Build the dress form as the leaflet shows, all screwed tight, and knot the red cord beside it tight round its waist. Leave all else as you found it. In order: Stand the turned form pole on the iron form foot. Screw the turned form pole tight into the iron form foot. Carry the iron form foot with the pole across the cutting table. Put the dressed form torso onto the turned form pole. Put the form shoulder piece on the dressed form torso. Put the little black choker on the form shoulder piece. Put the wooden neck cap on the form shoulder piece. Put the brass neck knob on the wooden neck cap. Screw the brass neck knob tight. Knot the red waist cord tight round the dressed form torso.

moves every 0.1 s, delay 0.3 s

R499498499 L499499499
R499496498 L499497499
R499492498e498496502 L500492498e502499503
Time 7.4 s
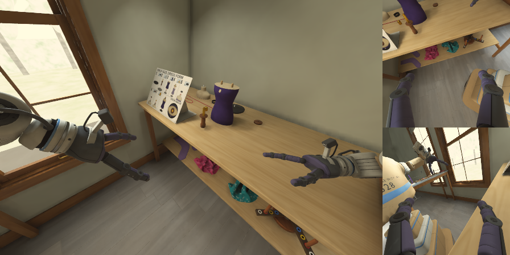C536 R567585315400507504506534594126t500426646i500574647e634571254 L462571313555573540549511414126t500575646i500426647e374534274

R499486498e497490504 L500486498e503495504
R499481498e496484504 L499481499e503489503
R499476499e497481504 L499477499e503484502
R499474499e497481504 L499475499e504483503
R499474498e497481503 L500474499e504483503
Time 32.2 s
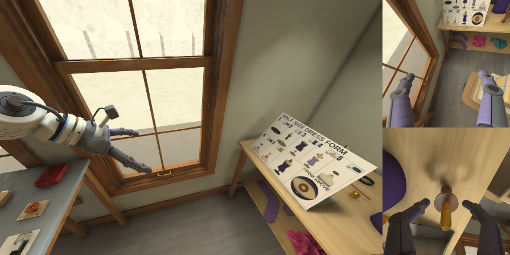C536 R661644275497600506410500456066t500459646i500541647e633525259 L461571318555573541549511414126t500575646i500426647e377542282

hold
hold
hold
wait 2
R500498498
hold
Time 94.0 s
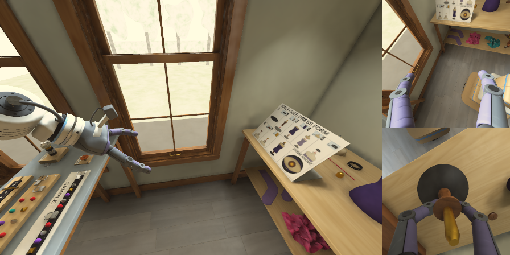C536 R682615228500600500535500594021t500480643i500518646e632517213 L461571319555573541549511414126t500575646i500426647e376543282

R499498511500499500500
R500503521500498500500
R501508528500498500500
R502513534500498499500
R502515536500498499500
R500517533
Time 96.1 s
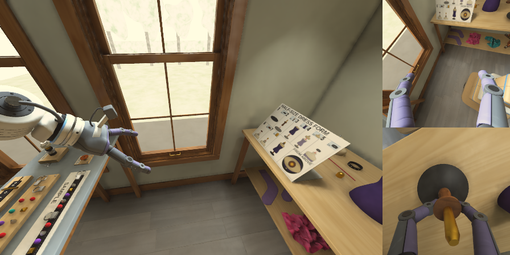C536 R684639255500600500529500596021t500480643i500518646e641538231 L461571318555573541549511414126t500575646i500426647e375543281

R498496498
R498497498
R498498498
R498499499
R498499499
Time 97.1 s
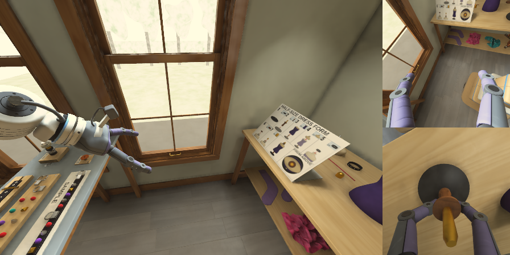C536 R684643255501600501529499596021t500480643i500517646e642540232 L461571319555573541549511414126t500575646i500426647e377543282

hold
hold
hold
hold
R498492499500500500500
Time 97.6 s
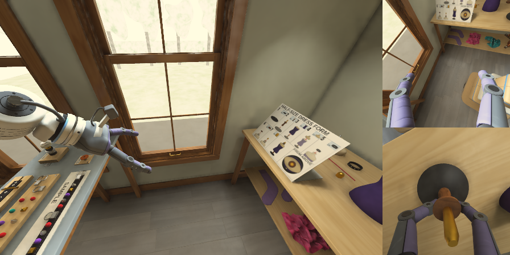C536 R684642254501600502529498596021t500480643i500518646e641539231 L461571319555573541549511414126t500575646i500426647e376542282

hold
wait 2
R498491499
hold
R498492498
hold
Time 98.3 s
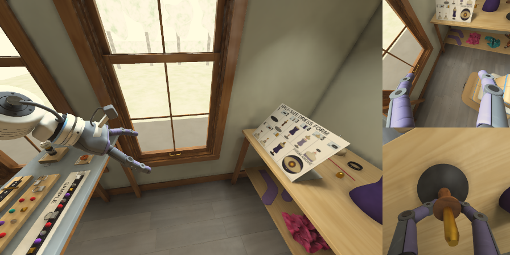C536 R684642254501600503529497596021t500480643i500518646e641538231 L461571318555573541549511414126t500575646i500426647e376543281

hold
hold
R498501498499500500500t500516494i500470486
R498505499497500500500t500503499i500494498
Rt500499500i500502501
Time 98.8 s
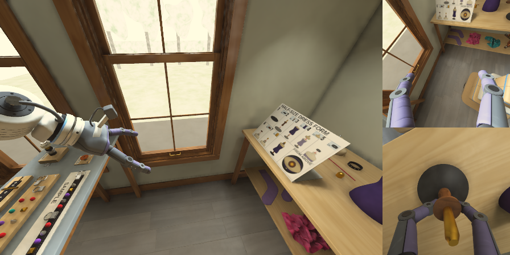C536 R684642254501600503529497596021t500480643i500518646e641538230 L461571318555573541549511414126t500575646i500426647e376543281

Rt500500499i500505501
Rt500497499i500513500
Rt500482500i500525500
Rt500472500i500527500
Rt500471499
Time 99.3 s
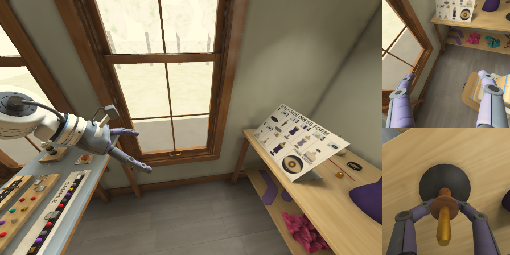C536 R685644254501600501529499596031t500472645i500520647e642541232 L461571319555573541549511414126t500575646i500426647e377543282

R497500498t500491500
Rt500504501
Rt500509501
hold
hold
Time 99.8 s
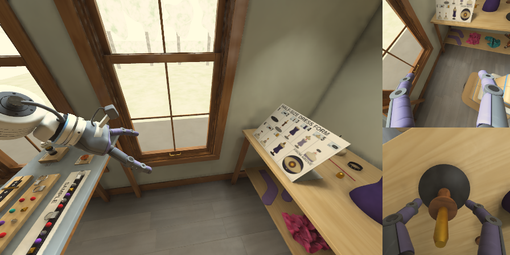C536 R685644255501600500529500596086t500444645i500547647e642541232 L461571318555573541549511414126t500575646i500426647e377542282

hold
R499492498500502500500t500493500i500508500 L505495499500499496500e500499499
R498484497501506500500t500481500i500519500 L514490500499498492500e500496500
R498474497501511500500t500475500i500525500 L525483502499498488500e503489501
R499465497501515500500t500480500 L535477504499497486500e508484506
R498460498501519501500t500491500 L541474504500496488500e520483516
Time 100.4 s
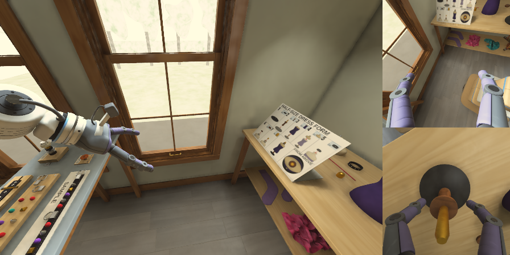C536 R684641254501600500531500595087t500448646i500551647e642540232 L463569319557571541551509414126t500575646i500426647e377541281

R497457499502521502500 L542473504502496491500
R495458504505522505500 L534478502503497494500
R491460511509522508500 L522485500502498497500
R485463520514520512500 L509491499
R480468529518516516500 L501496499501499500500e502493500
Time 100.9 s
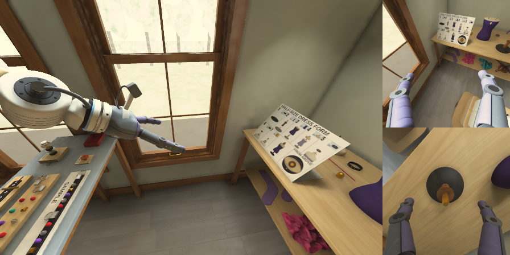C536 R684622254500600503561498579126t500425646i500574647e640529227 L484557322567559545557499418126t500575646i500426647e385534288

R476472536520512518500
R474475542521508518500 L499499499
R472476545520504516500
R472477546518501514500
R471478547516498511500
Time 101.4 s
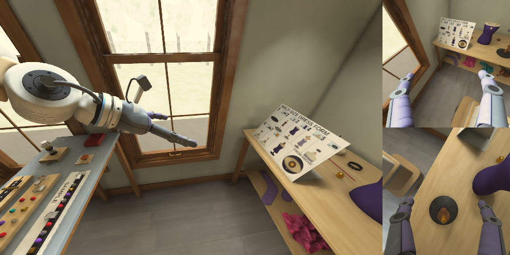C536 R674605270479591535583498555126t500426646i500574647e638527221 L488555322567558547558499419126t500575646i500426647e391529290

R471480547513497509500
R470479548511497507500
R469479548510497506500
R470479547508498504500
R470479547506499503500
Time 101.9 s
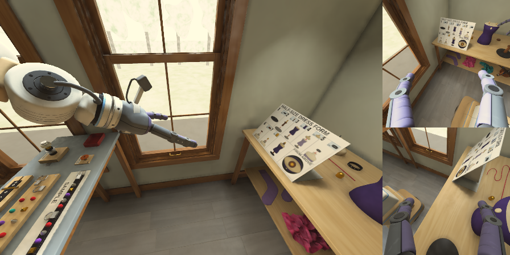C536 R658593297460571558583501556126t500426646i500574647e640535221 L488555322567557547558499419126t500575646i500426647e391529290

R469479546505500503500
R467479546505501503500
R470481542504502502500
R473482537503503501500
R479486528
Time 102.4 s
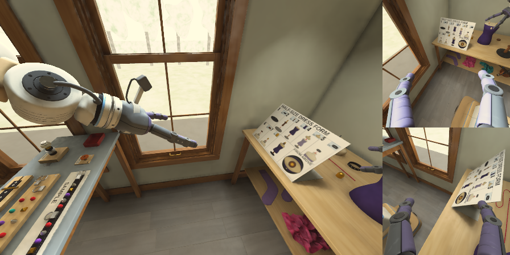C536 R641582324453560565581501558126t500426646i500574647e642542230 L488555322567557547558499419126t500575646i500426647e391529290

R487491516502501500500
R493495506
R497497500
hold
hold
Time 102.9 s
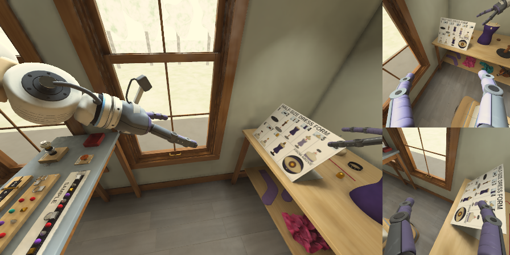C536 R630575340454557569583500555126t500426646i500574647e642545240 L489555322567557547558499419126t500575646i500426647e391529290

hold
hold
L498498498
L498497497
hold
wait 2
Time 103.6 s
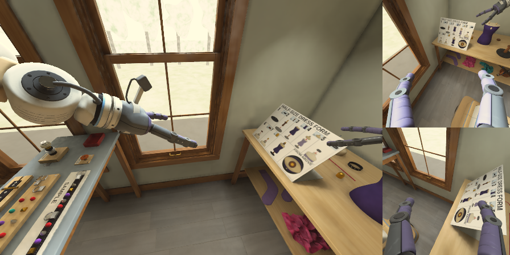C536 R630575340455557569583500555126t500426646i500574647e642545240 L488555322567557547558499419126t500575646i500426647e391529290

B501500499
B504499496
B508498491
B512497485
B517496480
B522495475
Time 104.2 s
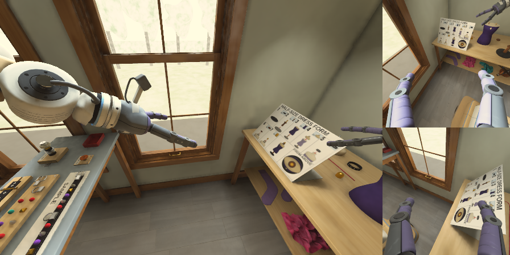C536 R630575340455557569583500555126t500426646i500574647e642545241 L488554321567557547558499419126t500575646i500426647e391529290

B525494471
B528493466
B532492461
L499499499 B535491459
B538490455
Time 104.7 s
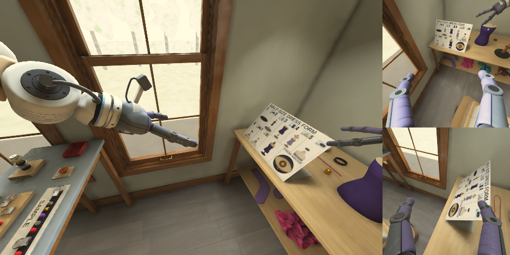C536 R630575340455557569583500555126t500426646i500574647e642545241 L488554322567558547558499419126t500575646i500426647e391529290

B541489452
B544489449
B544489448
B545488446
B547487444
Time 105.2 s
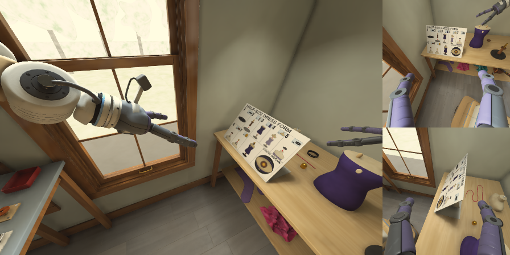C536 R630575340455557569583500555126t500426646i500574647e642545241 L488554322567557547558499419126t500575646i500426647e391529290

B548487443
B547487444
B547488445
B547488445
B545488446
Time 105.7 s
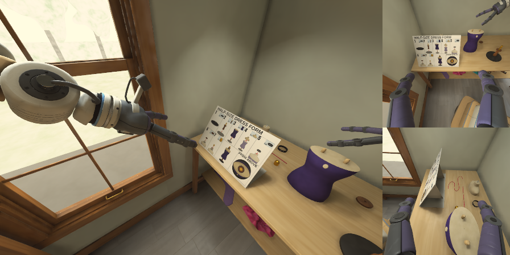C536 R630575340455557569583500555126t500426646i500574647e642545241 L488554321567557547558499419126t500575646i500426647e391529290

B543488449
B542489450
B540490453
B537490456
B534491459
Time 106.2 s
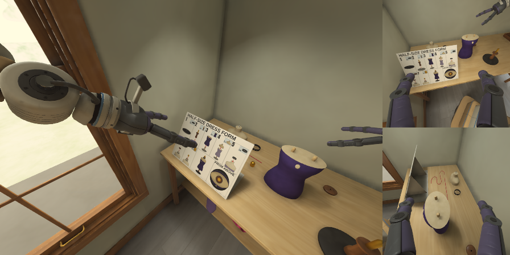C536 R630575340455557569583500555126t500426646i500574647e642545240 L488554321567557547558499419126t500575646i500426647e391529290

B531492464
B528493468
B524494472
B519496477
B515497482
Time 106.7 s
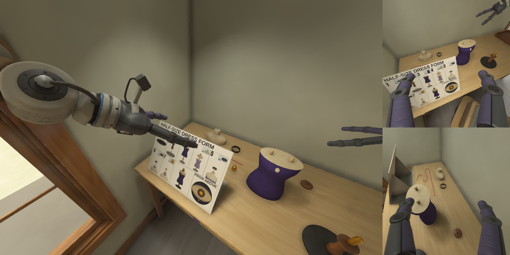C536 R630575340455557569583500555126t500426646i500574647e642545240 L488554321567558547558499419126t500575646i500426647e391529290

B511498488
B506498493
hold
hold
hold
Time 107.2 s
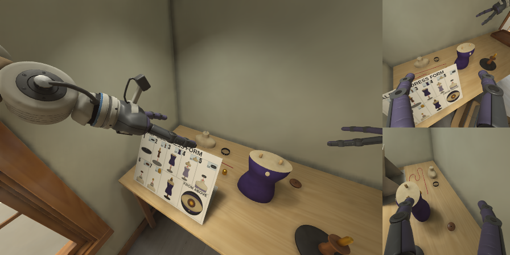C536 R630575340455557569583500555126t500426646i500574647e642545240 L488554321567557547558499419126t500575646i500426647e390529289

hold
hold
hold
hold
R492502496500497500500
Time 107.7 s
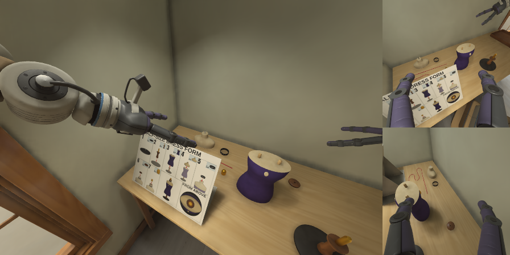C536 R630575340455557569583500555126t500426646i500574647e642545241 L488554321567557547558499419126t500575646i500426647e391529290

R483507494500494499500
R472513492499489499500
R463519490499485499500
R456525489499483500500
R452527488500481500500
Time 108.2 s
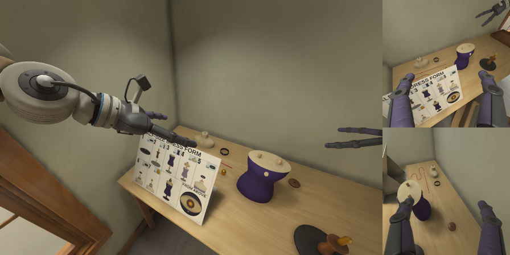C536 R626577339452557567581499559126t500426646i500574647e642545240 L488554321567557547558499419126t500575646i500426647e391529290

R455525489500482500500
R459523490500484501500
R469517492500488501500
R480510493500493500500
R490503496500497500500
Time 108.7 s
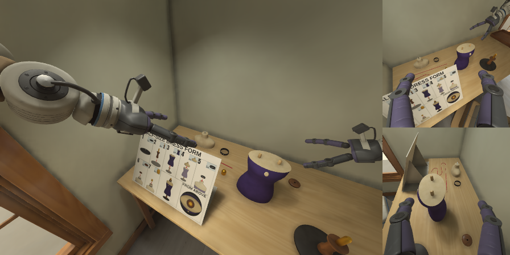C536 R603591333434558547558500581126t500426646i500574647e641548243 L488554321567557547558499419126t500575646i500426647e391529290

R496500498
hold
hold
R497501500
R493504501501499500500
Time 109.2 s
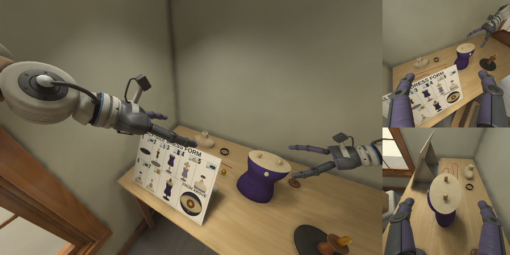C536 R594596331428558539548500588126t500426646i500574647e641551246 L488554321567557547558499419126t500575646i500426647e391529290

R488508504
R484512506
R480515507
R480516507500500500500
R481515507
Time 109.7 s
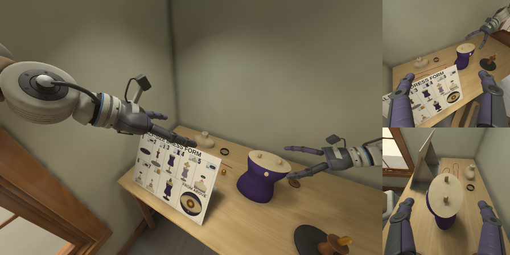C536 R590600332428557538547500588126t500426646i500574647e640552247 L488554321567557547558499419126t500575646i500426647e391529290

R484513507500499500500
R487510505
R490507503
R493504502
R495502501
